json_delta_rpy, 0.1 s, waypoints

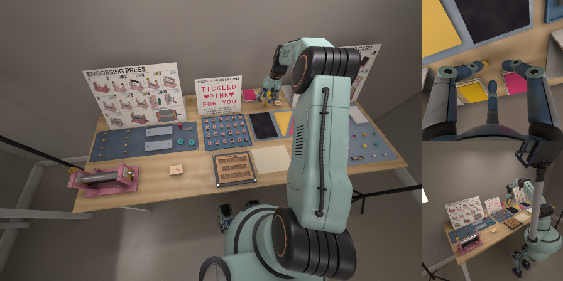R 597 -187 69, -1 1 -100, 75 66 0, 40, tips 0 -28 146, 24 14 146, -25 14 146. Base. Camera 37 201 694, 47 -7 -88, -14 -99 0

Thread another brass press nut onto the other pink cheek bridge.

{"arm": {"position": {"x": 13.4, "y": -31.1, "z": -17.8}, "rotation": {"roll": -0.3, "pitch": -0.4, "yaw": 9.5}, "thumb": {"thumb_x": 0.0, "thumb_y": -1.4, "thumb_z": 0.0}, "index": {"index_x": -0.1, "index_y": 0.0, "index_z": 0.0}, "middle": {"middle_x": 0.1, "middle_y": -0.1, "middle_z": 0.1}}, "base": {"forward": 0.1, "left": -0.3, "turn_left": 0.0}}
